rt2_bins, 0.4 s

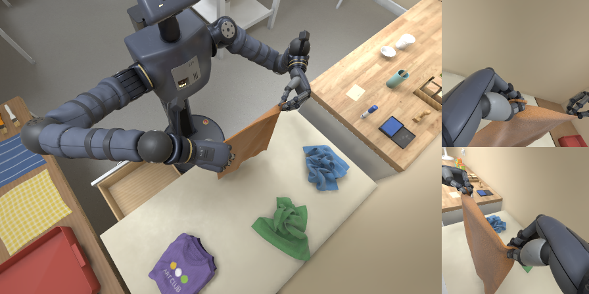R 507 -123 1267, -11 44 -89, 81 57 18, 0, tips 15 40 126, 22 53 127, 3 49 125, -13 47 122, -28 49 109. L 507 128 1266, 9 -96 -26, -100 -9 0, 0, tips 18 -40 125, 22 -52 126, 3 -46 124, -13 -47 121, -27 -49 109. Base. Camera 674 -283 1839, -29 25 -92, 63 78 2

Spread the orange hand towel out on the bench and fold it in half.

0 128 128 128 128 128 128 255 128 128 128 128 128 128 128 128 128 128 128 128 128 128 128 128 128 128 128 128 128 255 128 128 128 128 128 128 128 128 128 128 128 128 128 128 128 128 128 128
